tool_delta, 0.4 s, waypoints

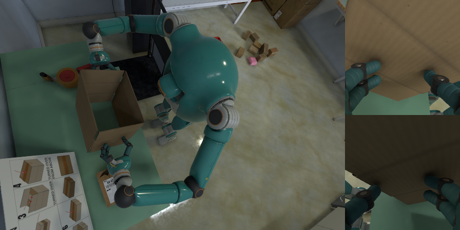R -176 754 418, 28 59 -76, -94 0 -34, 60, tips 0 -40 146, 12 38 147, -12 38 147. L -98 741 118, -28 49 83, 87 -24 44, 60, tips 0 39 146, 12 -38 146, -12 -38 147. Base. Camera 931, 19 92 33, 98 -21 0

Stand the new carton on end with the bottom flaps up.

R486513510504500497500t500500500i500499501m500501500 L494487522485498470501t500501500i500500500m500500500 B500500500
